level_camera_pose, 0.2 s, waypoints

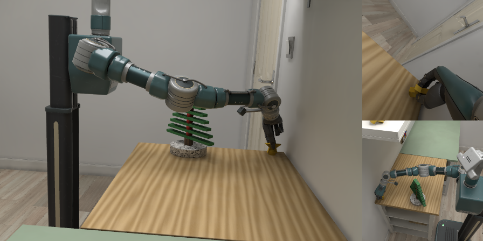R 375 369 1378, 29 95 -5, 14 1 99, 11, tips 15 31 125, 24 56 126, 6 58 125, -10 40 66, -22 39 59. Base. Camera 409, 1 21 98, 100 -5 0
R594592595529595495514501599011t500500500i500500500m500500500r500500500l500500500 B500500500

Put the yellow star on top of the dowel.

R593589595529595495514501599000t502524492i497489496m499491496r500500497l501500497
